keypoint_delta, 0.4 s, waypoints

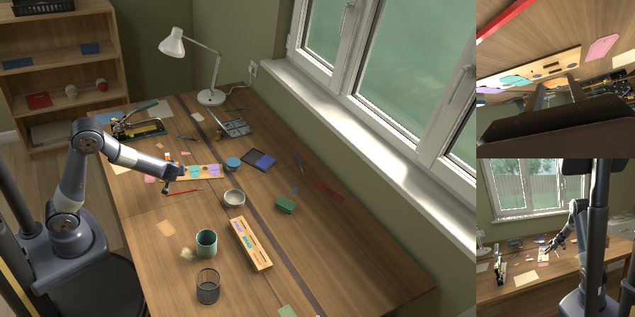R -230 1123 1178, -8 66 75, -99 0 -11, 47. Base. Camera 1929, 4 66 75, 100 -5 0

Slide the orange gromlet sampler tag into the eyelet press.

R477477492524500490544500513 B500500500
